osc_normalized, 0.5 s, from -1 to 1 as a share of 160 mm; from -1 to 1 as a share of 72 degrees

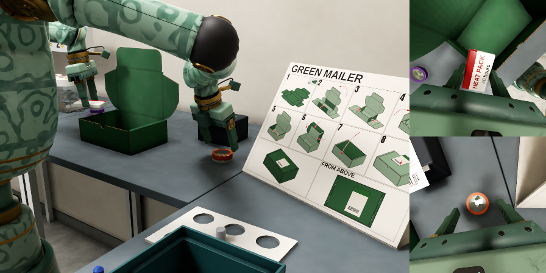R 462 -338 53, 34 -5 -94, -15 -99 -1, 87. L 403 120 121, 8 -16 -98, -90 -44 0, 55. Base. Camera -390 -905 392, 77 56 -30, 59 -81 -1

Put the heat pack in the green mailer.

[0.000, 0.000, 0.000, 0.000, 0.000, 0.000, -0.57, 0.022, -0.801, -0.019, 0.005, 0.004, -0.329, 0.08, 0.000, 0.000, 0.000]
